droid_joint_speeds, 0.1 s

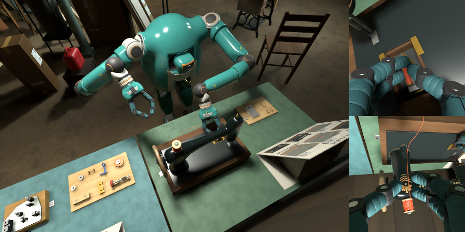R joints 27 73 21 134 79 -87 -51, 428 -312 267, 66 24 -71, -21 97 13, 12, tips 0 -15 145, 12 14 146, -12 14 146. L joints 86 26 -74 96 35 -86 147, 558 -34 73, 67 0 -74, -39 -85 -35, 0, tips 0 9 145, 12 -4 146, -12 -8 147. Torso joints 469. Base. Camera 908 -378 867, -56 21 -80, 43 90 -6

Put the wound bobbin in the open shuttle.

[0.00, 0.00, 0.00, 0.00, 0.00, 0.00, 0.00, 0.91, 0.000, 0.000, 0.000, 0.000, 0.000, 0.000, 0.000, 0.000, 0.000, 0.00, 0.00, 0.00, 0.00, 0.00, 0.00, 0.00, 1.00, 0.000, 0.016, 0.005, 0.000, -0.011, 0.000, 0.000, -0.020, 0.005, 0.000, 0.000, 0.000, 0.00]
